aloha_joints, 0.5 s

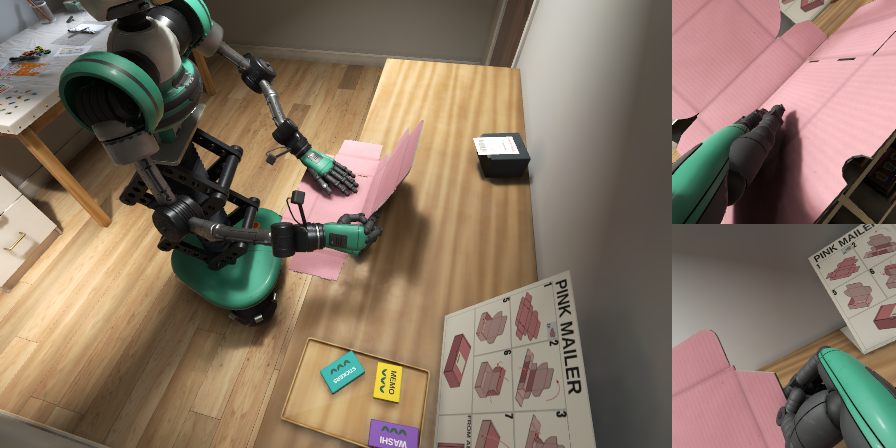R joints 20 19 18 90 68 -45 21, 630 -337 934, 56 76 -33, 83 -55 13, 0, tips 21 44 80, 17 48 125, 6 44 74, -10 40 66, -22 39 60. L joints 43 19 -71 97 3 -53 49, 485 -96 763, 22 -13 -97, -83 49 -25, 30, tips 55 -104 74, 27 -143 97, 4 -154 101, -18 -145 98, -40 -123 85. Torso joints 242. Base. Camera 616 -870 1591, -9 61 -79, 100 7 -6
[0.759, 0.335, -1.239, 1.694, 0.058, -0.929, 0.863, 0.31, 0.055, -0.104, 0.074, 0.027, -0.143, 0.097, 0.004, -0.154, 0.101, -0.018, -0.145, 0.098, -0.040, -0.123, 0.085, 0.343, 0.333, 0.321, 1.566, 1.181, -0.777, 0.370, 0.00, 0.021, 0.044, 0.080, 0.017, 0.048, 0.125, 0.006, 0.044, 0.074, -0.010, 0.040, 0.066, -0.022, 0.039, 0.060, 0.242, 0.000, 0.000, 0.000]

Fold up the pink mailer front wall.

[0.773, 0.325, -1.246, 1.666, 0.115, -0.949, 0.837, 0.16, 0.055, -0.104, 0.074, 0.027, -0.140, 0.102, 0.005, -0.142, 0.113, -0.018, -0.142, 0.100, -0.040, -0.122, 0.086, 0.043, 0.307, 0.433, 1.926, 1.228, -0.863, 0.451, 0.00, 0.021, 0.045, 0.080, 0.017, 0.047, 0.125, 0.006, 0.044, 0.074, -0.010, 0.041, 0.066, -0.022, 0.039, 0.059, 0.242, 0.000, 0.000, 0.000]
